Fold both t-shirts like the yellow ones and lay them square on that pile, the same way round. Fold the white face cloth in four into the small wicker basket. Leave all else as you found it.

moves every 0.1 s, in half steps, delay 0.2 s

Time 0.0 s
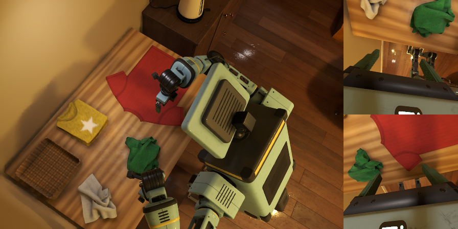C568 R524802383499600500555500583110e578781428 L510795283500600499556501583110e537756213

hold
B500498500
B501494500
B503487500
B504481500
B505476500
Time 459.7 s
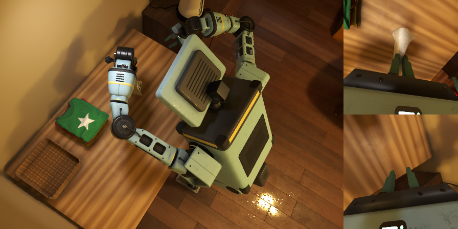C568 R527819481447584510437453562030e628794495 L477807416503600507539492592010e478772338

L471472462513472496500
L469472459513470498500
L467474459513470498500
L467476459515472499500e493492442
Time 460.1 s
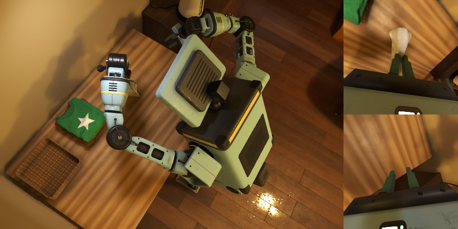C568 R527819481447584510437453562030e628795495 L471801409503598517519483597010e474772327

L467478459514472501500
L467482457512472500500
L465486459512474500500
L465492459512478502500
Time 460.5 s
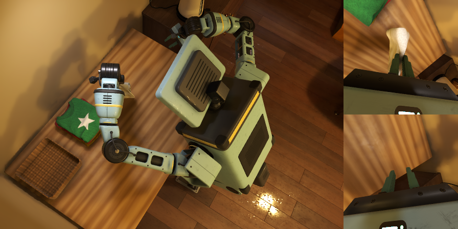C568 R527819481447584510437453562030e628795495 L464796400499596527498473596010e472771314

L466496457512478502500
L464496454514478503500
L464494454513478505500
L462494454513478505500e507508442
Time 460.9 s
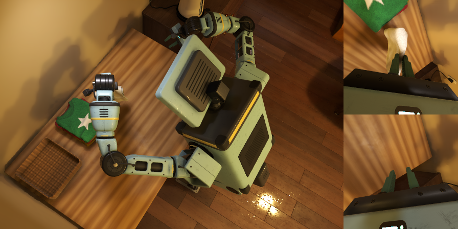C568 R527819481447584510437453562030e628795495 L456794391493593535481464591010e472773302

L460496452513478505500e509508445
L459496449511478506500e511512445
L459498449511478506500e512514447
L457496447513478507500e514512448
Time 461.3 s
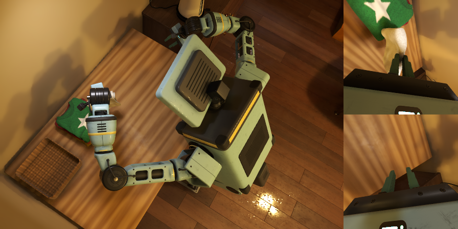C568 R527819481447584510437453562030e628794495 L447793381483589543467454583010e473775290

L457496447513480507500e516512448
L457498447511482506500
L457498449509482506500
L457498449509482508500
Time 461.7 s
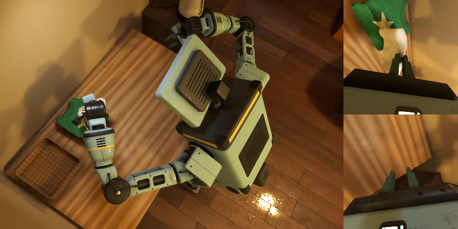C568 R527819481447584510437453562030e628794495 L438792369472584547457445572010e475778278

L457498449509482508500
L458498451507484507500
L458500451505486505500
L456502453505486505500
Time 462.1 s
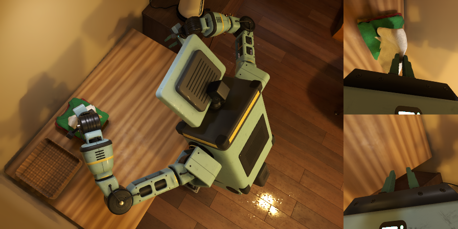C568 R527819481447584510437453562030e628794495 L429792358462579548451438562010e478781269

L454502451505486505500
L454504451505488505500e515506476
L453508450503488505500e514502478
L453512450503488505500
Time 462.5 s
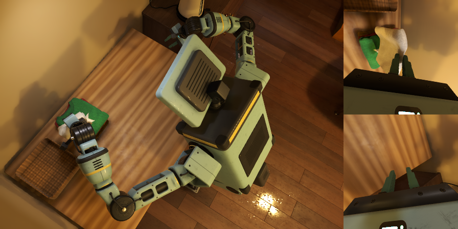C568 R527819481447584510437453562030e628794495 L419792348454575547447434554010e481784264

L453514450503488505500
L453516450503490505500
L452516452504490503500
L452518452504490503500
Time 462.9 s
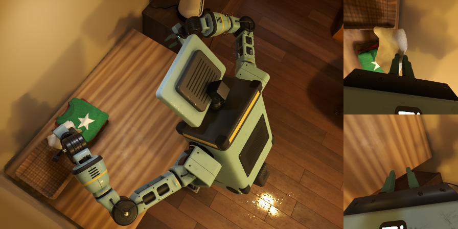C568 R527819481447584510437453562030e628794495 L409795338448573545445431548010e483785260

L455516457503490505500
L459516460501492504500
L462516462501492504500
L468516467502492502500
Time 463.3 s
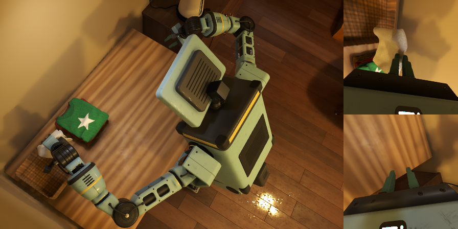C568 R527819481447584510437453562030e628794495 L398798328443570543444429542010e484787259

L471514470502494502500
L474512477502496502500
L477512479502496502500
L483510482502496502500
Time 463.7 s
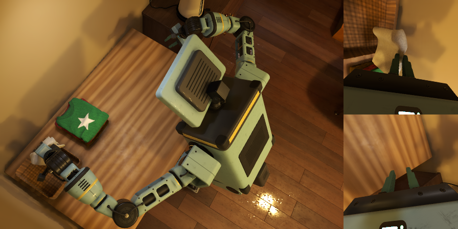C568 R527819481447584510437453562030e628794495 L391802320440569541443427538009e484789258

L487510485502496502500
L491508492
L496502497
hold
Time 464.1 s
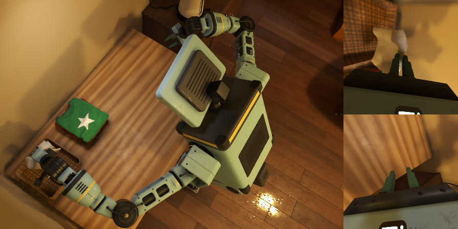C568 R527819481447584510437453562030e628794495 L386804317437567540443426536009e484790258

hold
L500500500
hold
L500502500
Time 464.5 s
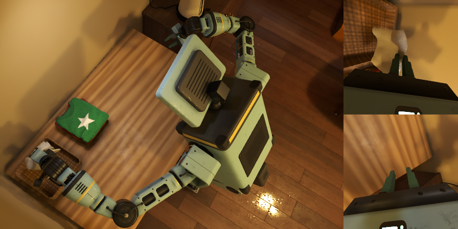C568 R527819481447584510437453562030e628794495 L386804316437567539443426536009e484790259

hold
hold
hold
hold
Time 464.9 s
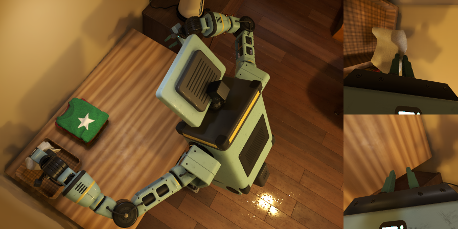C568 R527819481447584510437453562030e628794495 L386805316437567539443426536009e484790258

hold
hold
hold
L494498501500498500500
L489498504500496502500e495492507
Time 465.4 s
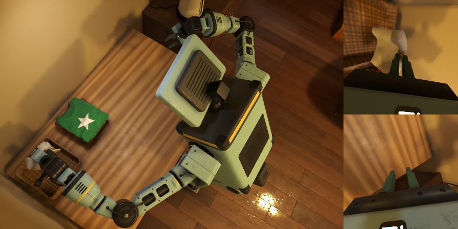C568 R527819481447584510437453562030e628794495 L386805316437567539443426536009e484790258

L484498509502496502500
L482500511502496502500
L477502514500494500500
L473498515500492502500
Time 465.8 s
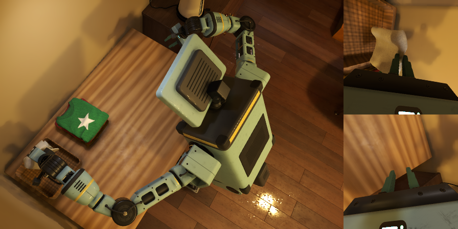C568 R527819481447584510437453562030e628794495 L383804317436566538443425534009e483789260

L468498518502490502500
L464500518502490502500
L462500519502490502500
L464498520502488502500
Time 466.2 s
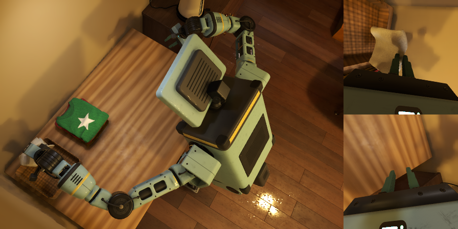C568 R527819481447584510437453562030e628794495 L377804321433566535442424530009e479788266

L466498520500490502500
L468500518500490502500e482488539
L470502517500490502500
L473504515500492502500
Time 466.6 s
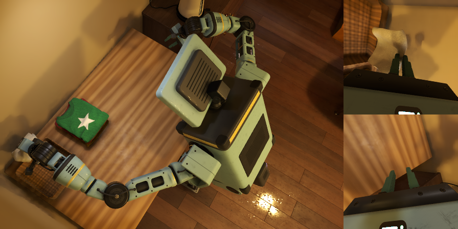C568 R527819481447584510437453562030e628794495 L369804325430565530440424525009e475788275

L475506516500492500500
L477512512500492500500
L484514509
L489516506500496500500
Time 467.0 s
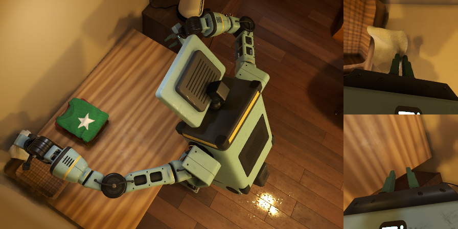C568 R527819481447584510437453562030e628795495 L363805329428565525439424521009e472786284

L493516503
L498518502500500500500
L502520498500502498500
L505524497499502496500
